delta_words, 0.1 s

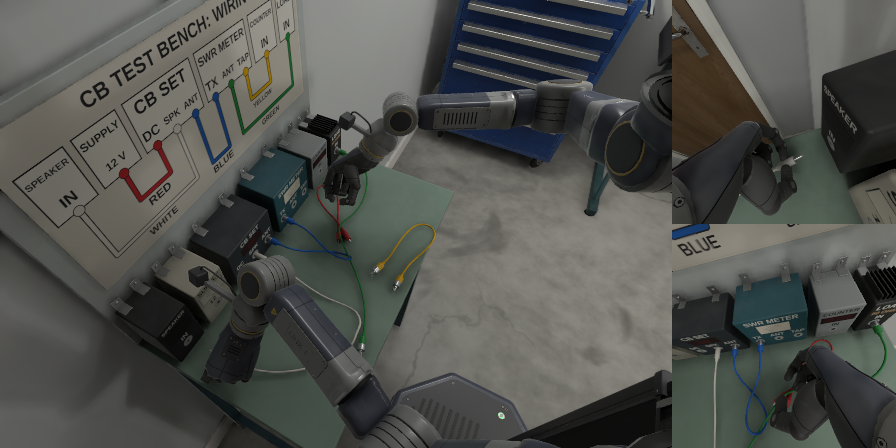R -1 652 541, -21 70 -68, -58 47 66, 12, tips 17 28 106, 17 66 108, 6 43 74, -10 40 66, -21 39 60. L -213 725 228, -25 94 22, 34 -13 93, 0, tips 20 -35 106, 22 -55 108, 6 -45 63, -11 -43 56, -22 -42 51. Base. Camera 1602, 0 80 60, 100 1 0

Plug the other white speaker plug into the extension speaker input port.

R right 0 open 1t500501500i500500500m500500500r500500499l500500500 L left 2 down 6 away 4 tipnear 3 tipleft 7t503489494i499511492m500500500r500501500l501501501 B500500500
